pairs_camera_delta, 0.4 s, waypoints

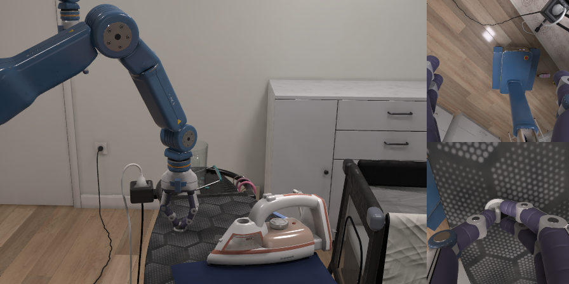R -88 208 1265, -1 95 30, 100 2 -3, 4, tips 0 -11 146, 12 11 147, -12 9 148. L -453 -245 1553, -1 96 30, 68 22 -70, 126, tips 0 75 145, 12 -74 147, -12 -74 147. Camera 1472, 1 -95 -30

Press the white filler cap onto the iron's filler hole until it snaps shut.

R: position x=+0 y=+1 z=+0 grip=-4 thumb thumb_x=+0 thumb_y=+11 thumb_z=-6 index index_x=+0 index_y=-8 index_z=-4 middle middle_x=+0 middle_y=-8 middle_z=-4 | L: rotation rx=+0.1 ry=+0.0 rz=-0.1
